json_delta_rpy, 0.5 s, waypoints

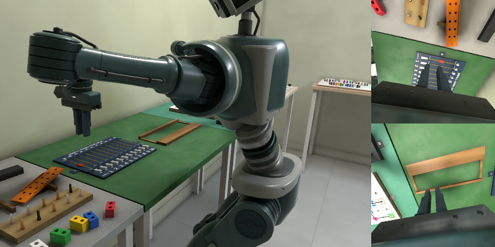R 398 -268 144, 0 0 -100, 0 100 0, 12. L 399 268 139, 0 1 -100, 100 0 0, 19. Base. Camera -275 868 446, 46 -83 -30, -87 -49 4

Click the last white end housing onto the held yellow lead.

{"done": true}
